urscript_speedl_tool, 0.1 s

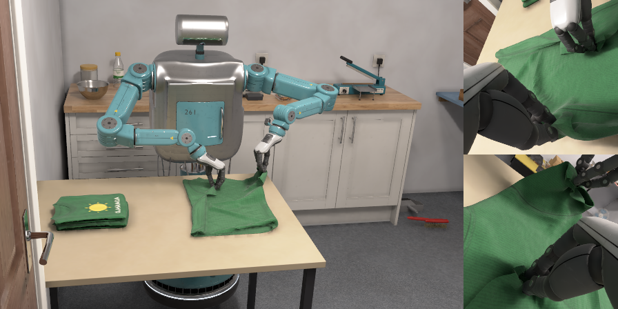R -22 836 1891, 6 100 -1, 99 -6 -14, 0, tips 16 37 126, 21 51 126, 4 48 126. L 154 758 1896, 4 100 4, 68 -6 73, 0, tips 14 -36 125, 21 -50 126, 4 -48 125. Base. Camera 856, 2 35 94, 100 -5 0

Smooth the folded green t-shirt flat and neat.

speedl(in_tool([0.003, 0.016, -0.039, 0.00, 0.00, 0.00]), a=5) # right
rq_move(255) # right
set_thumb([0.000, 0.000, 0.000]) # right
set_index([0.000, 0.000, 0.000]) # right
set_middle([0.000, 0.000, 0.000]) # right
speedl(in_tool([0.000, 0.000, 0.000, 0.00, 0.00, 0.00]), a=5) # left
rq_move(255) # left
set_thumb([0.000, 0.000, 0.000]) # left
set_index([0.000, 0.000, 0.000]) # left
set_middle([0.000, 0.000, 0.000]) # left
set_base([0.000, 0.000, 0.00])
